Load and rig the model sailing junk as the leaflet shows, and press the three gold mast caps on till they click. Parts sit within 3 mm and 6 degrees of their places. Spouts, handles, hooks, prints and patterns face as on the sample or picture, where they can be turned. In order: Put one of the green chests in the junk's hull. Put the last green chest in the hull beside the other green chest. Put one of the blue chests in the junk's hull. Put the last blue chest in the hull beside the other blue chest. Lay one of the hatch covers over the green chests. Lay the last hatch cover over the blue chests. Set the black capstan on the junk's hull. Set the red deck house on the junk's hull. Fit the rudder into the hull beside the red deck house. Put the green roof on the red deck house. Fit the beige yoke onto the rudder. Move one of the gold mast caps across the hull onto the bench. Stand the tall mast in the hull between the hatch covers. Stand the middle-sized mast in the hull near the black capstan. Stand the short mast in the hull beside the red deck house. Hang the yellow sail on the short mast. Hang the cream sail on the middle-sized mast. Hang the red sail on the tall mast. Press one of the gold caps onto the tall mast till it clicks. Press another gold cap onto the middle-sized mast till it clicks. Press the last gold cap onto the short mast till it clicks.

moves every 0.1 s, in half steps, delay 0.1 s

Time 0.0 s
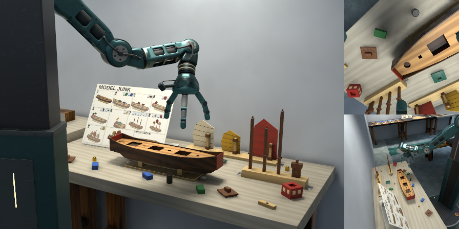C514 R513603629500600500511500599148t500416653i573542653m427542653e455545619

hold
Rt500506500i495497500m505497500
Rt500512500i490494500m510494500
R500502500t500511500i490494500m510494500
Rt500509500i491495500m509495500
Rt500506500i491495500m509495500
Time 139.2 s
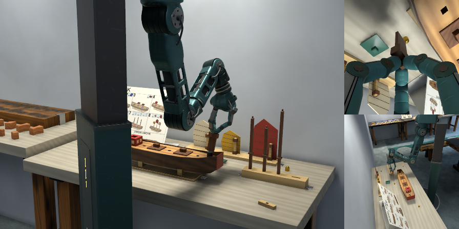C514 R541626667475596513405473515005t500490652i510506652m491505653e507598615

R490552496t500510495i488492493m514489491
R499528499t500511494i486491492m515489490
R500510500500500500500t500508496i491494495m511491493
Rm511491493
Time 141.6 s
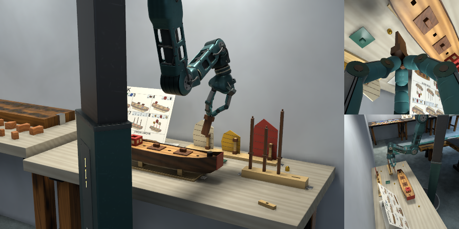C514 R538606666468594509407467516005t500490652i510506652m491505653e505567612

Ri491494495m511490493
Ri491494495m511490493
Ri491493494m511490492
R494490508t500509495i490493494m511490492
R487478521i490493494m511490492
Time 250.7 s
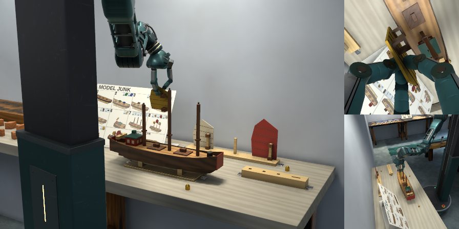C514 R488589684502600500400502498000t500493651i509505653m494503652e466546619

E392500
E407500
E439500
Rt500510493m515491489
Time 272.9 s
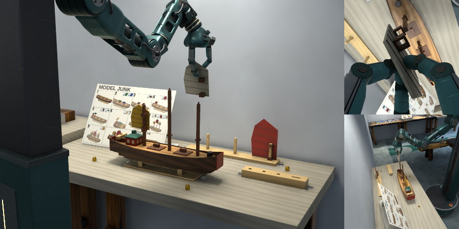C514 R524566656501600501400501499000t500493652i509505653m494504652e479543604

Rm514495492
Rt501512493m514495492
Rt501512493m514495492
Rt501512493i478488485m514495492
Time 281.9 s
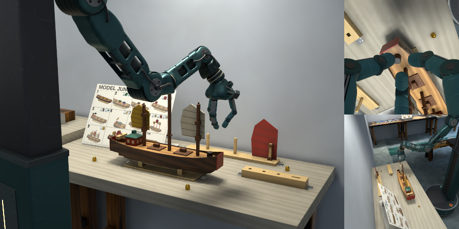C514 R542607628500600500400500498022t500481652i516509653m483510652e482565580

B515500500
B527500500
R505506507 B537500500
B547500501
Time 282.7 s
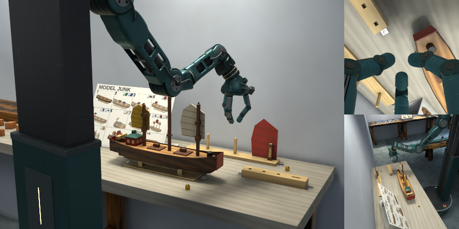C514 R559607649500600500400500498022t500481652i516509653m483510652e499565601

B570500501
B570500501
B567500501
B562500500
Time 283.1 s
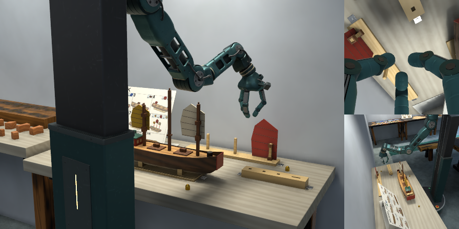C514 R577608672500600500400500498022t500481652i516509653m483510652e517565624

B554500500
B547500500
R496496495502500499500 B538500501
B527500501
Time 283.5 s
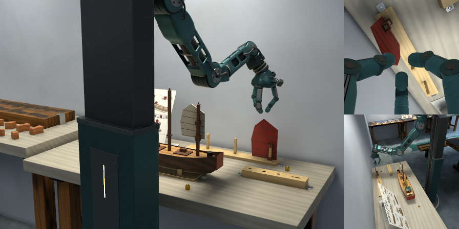C514 R592608691500600499400500497022t500481652i516509653m483510652e532565642

B515500500
hold
hold
hold
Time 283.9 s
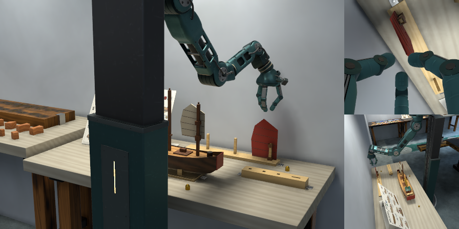C514 R597608697500600500400500497022t500481652i516509653m483510652e537566648

hold
hold
hold
hold
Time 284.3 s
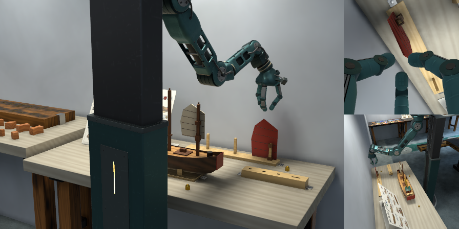C514 R597607696500600500400500497022t500481652i516509653m483510652e537566648

hold
R501506497
R506514498
R508520499
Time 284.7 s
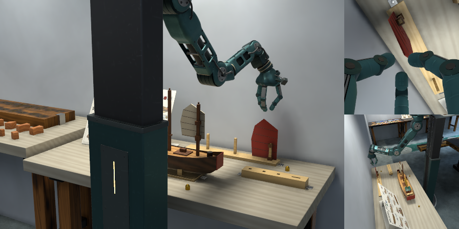C514 R597608696500600500400500497022t500481652i516509653m483510652e537566648

R506516499500502500500
R504510498
hold
hold
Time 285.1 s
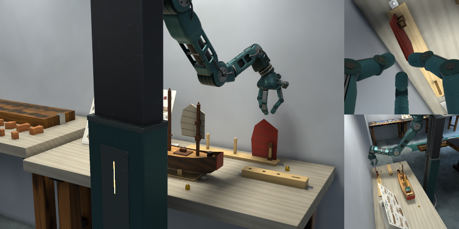C514 R598611696500600500400500498022t500481652i516509653m483510652e537566647

hold
R501520502
R501544502
R500572500
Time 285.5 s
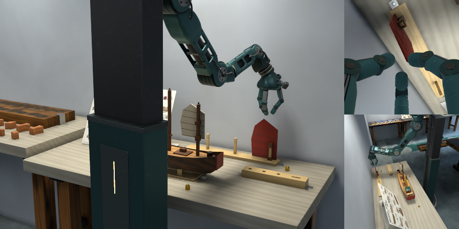C514 R598612696500600500400500498022t500481652i516509653m483510652e537566647

R500586500499498498500
R499584498
R500566500
R501544502
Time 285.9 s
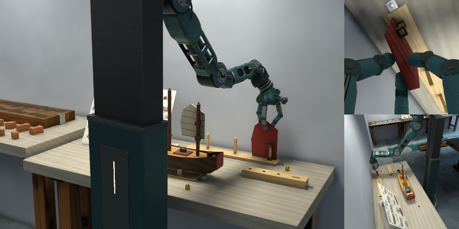C514 R598629696500600499400500497022t500481652i516509653m483510652e536566647

R501528502
R500514500
hold
hold
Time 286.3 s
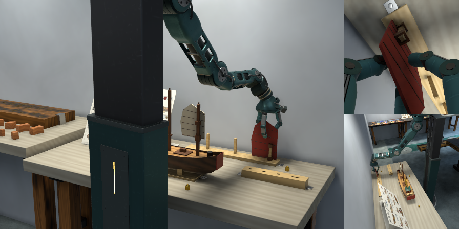C514 R598636696501600500400501497022t500481652i516509653m483510652e537566648

Rt500502500i497499500m502499500
Rt500505500i496497500m504498500
Ri495497500
Rt500505500i495497500m504498500
Rt500505500i495497500m504498500
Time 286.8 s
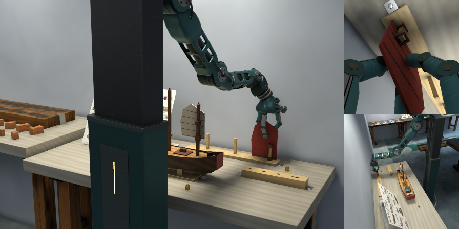C514 R598636696501600500400501497015t500485652i513508653m486508652e537566647

Rt500505500i495497500m504498500
Rt500505500i497498500m504498500
Rt500499500i499500499m504497500
Rm505497500
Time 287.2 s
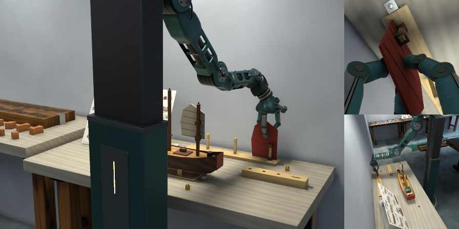C514 R598635696501600500400501497006t500489653i510506654m489506653e537566647

Rm505497500
Rt500502499i497498498m502499498
Rt500507497i490494495m507496495
Rt500512495i484491491m513493491
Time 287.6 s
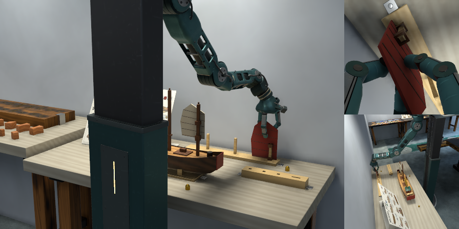C514 R598635696501600500400501497006t500488653i511506653m493504653e537566647

Rt500513493i481489488m516491489
hold
Ri482490489
hold
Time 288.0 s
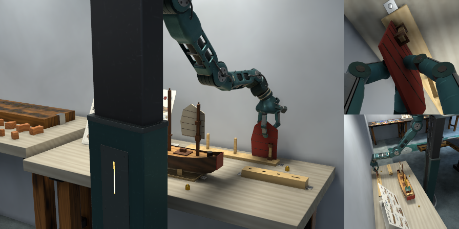C514 R598636696501600500400501497000t500493651i509505653m494503651e537566647

hold
R500484500
R500470500
R500456500
R500444500
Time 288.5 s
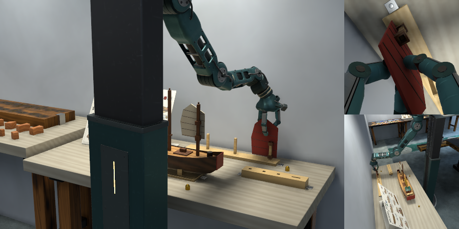C514 R598633696501600500400501497000t500493651i510506653m494503651e536566647

R500428500
R500418500
R501420502
R501430502
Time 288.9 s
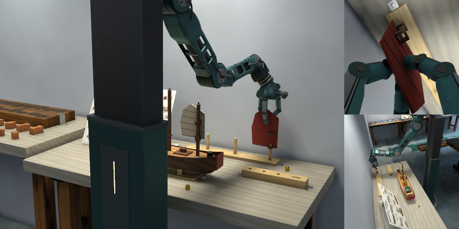C514 R598619696501600500400501497000t500493651i510506653m494503651e536567647

R500448500
R499464498
R499482498
R500494500
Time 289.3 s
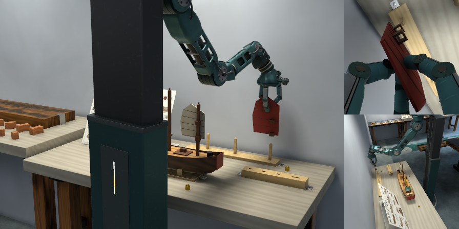C514 R598607696501600500400501497000t500493651i510506653m494503651e537565648

hold
hold
B497500500
B490500500
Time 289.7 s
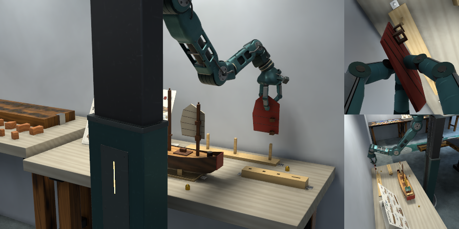C514 R598606696501600500400501497000t500493651i510506653m494503651e537565648

B480500500
B468500499
B458500499
B449500499
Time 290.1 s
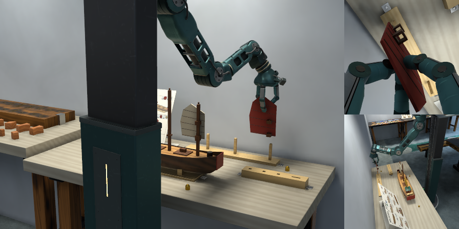C514 R593607689501600499400501497000t500493651i510506653m494503651e533565642

B442500499
B435500499
B432500498
B430500498
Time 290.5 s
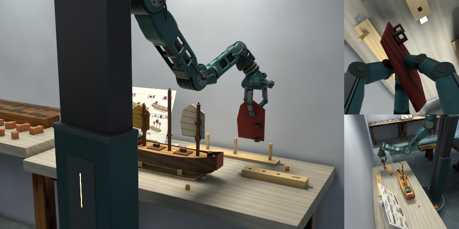C514 R577607669501600499400501498000t500493651i510506653m494503651e518565624

B431500498
B432500499
B435500499
B440500499
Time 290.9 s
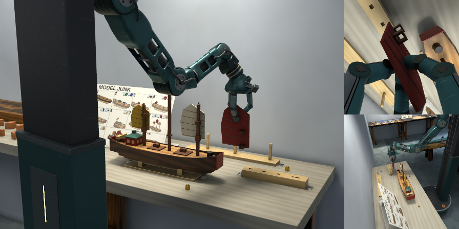C514 R559606646501600500400501498000t500493651i510506653m494503651e500565601

B447500499
B456500499
B466500500
B477500500
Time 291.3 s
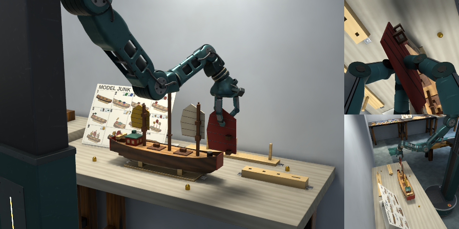C514 R546606629501600500400501498000t500493651i510506653m494503651e486565584

B488500500
hold
hold
hold
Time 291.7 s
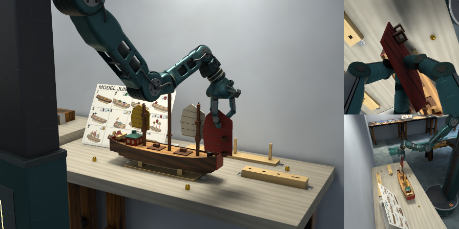C514 R543606626501600500400501498000t500493651i510506653m494503651e482565579

hold
hold
hold
hold
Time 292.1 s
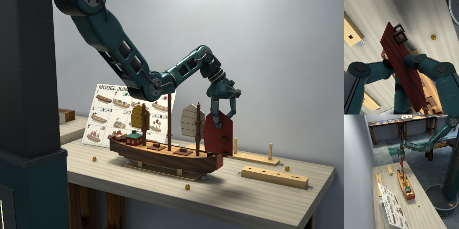C514 R543606626501600500400501498000t500493651i510506653m494503651e482565579

hold
R501480502
R500454500
R500422500
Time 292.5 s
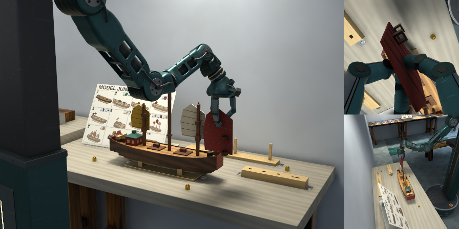C514 R543604627501600500400501498000t500493651i510506653m494503651e482565579

R499402498
R498388501
R497386503
R490386513
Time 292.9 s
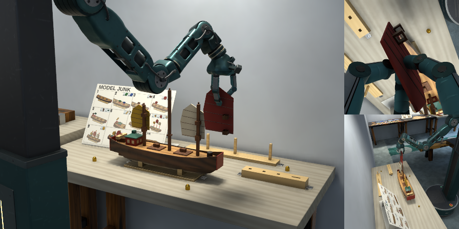C514 R543583627501600500400501498000t500493651i510506653m494503651e486560583

R481390522
R468398536
R456410548
R441428564
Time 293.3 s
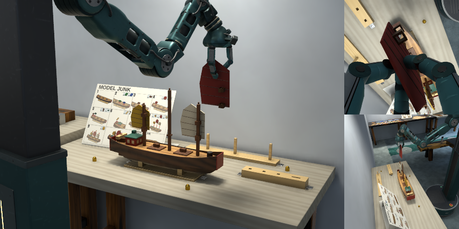C514 R538561632501600500400501498000t500493651i510506653m494503651e489549592

R432446574
R426466581
R424480584501500502500
R423490587
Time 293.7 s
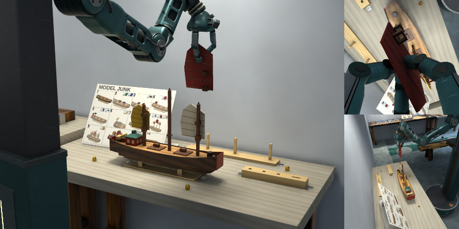C514 R524551647501600500400501498000t500493651i510506653m494503651e483539603

R424494586
R426500581
R430504575
R447510558
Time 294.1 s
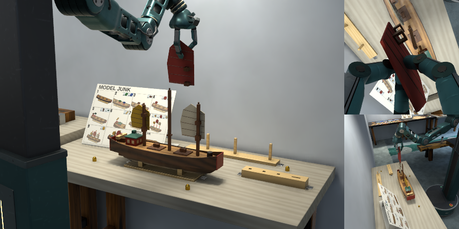C514 R508551665500600499400500498000t500493651i510506653m494503651e473531612

R467512539
R486510517
hold
hold
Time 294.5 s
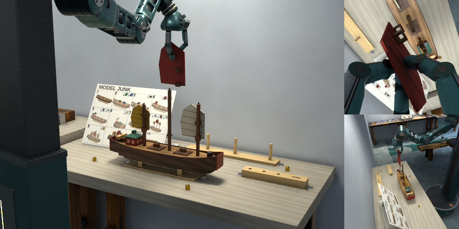C514 R502553672500600500400500498000t500493651i510506653m494503651e468526616

hold
R497492503497502503500
R492486508491504504500
R489486509491504504500
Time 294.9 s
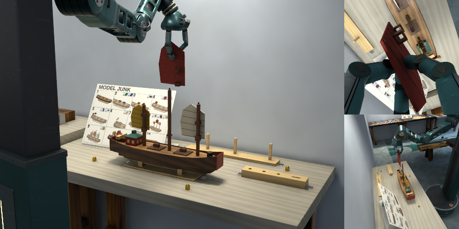C514 R502552672499600498400499499000t500493651i510506653m494503651e468525616

R486492508493504503500
R492496506495502502500
hold
hold
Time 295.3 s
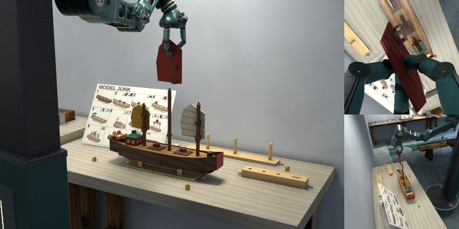C514 R500550674497600493400497501000t500493651i510506653m494503651e467517619

hold
R493504494
R485508491
R480508489
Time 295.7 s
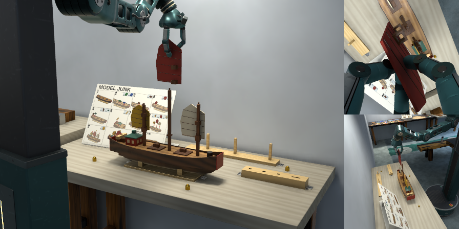C514 R499551673497600493400497501000t500493651i510506653m494503651e467517619

R480506489
R485508491
R490510493
R495510498
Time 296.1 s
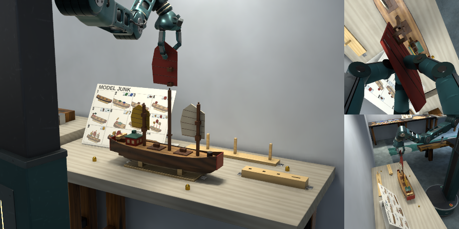C514 R495552671497600493400497501000t500493651i510506653m494503651e465523618

R497510499
R500510500
R500510500
hold
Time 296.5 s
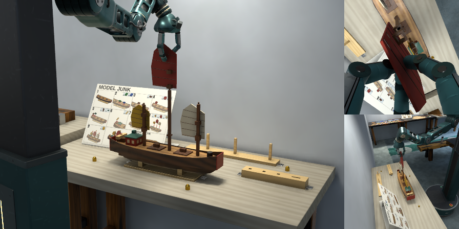C514 R495555671497600493400497501000t500493651i510506653m494503651e464524617

hold
hold
R500504500
R500508500499500498500
R498514501
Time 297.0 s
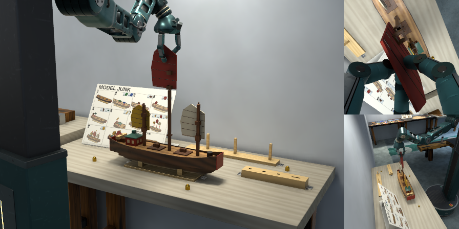C514 R495555671497600493400497501000t500493651i510506653m494503651e464525617

R498518501
R499528498
R501538497
R502544499
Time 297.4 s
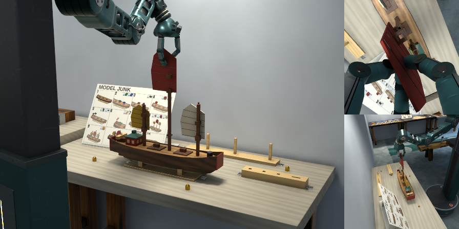C514 R494559671498600493400498501000t500493651i510506653m494503651e464527617

R502542499
R500532500
R500522500
hold
